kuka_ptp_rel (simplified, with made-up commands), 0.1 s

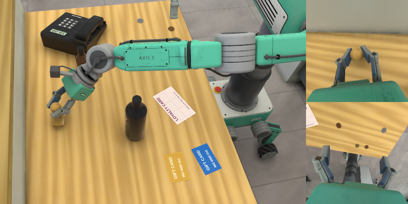R joints 124 3 75 79 126 85 -110, 473 31 181, 0 0 -100, 0 -100 0, 116. L joints 103 10 46 39 -89 -41 58, 859 297 57, 71 21 -68, 29 -96 0, 23. Torso joints 240. Camera 741 818 840, -18 -53 -83, -98 20 8

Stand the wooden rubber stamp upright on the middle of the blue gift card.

R: PTP_REL {A1 0.04, A2 -0.03, A3 0.03, A4 -0.05, A5 0.03, A6 0.06, A7 0.00}
L: PTP_REL {A1 2.02, A2 1.23, A3 0.44, A4 3.33, A5 -1.37, A6 -1.04, A7 1.59}
L: GRIP(0.3)
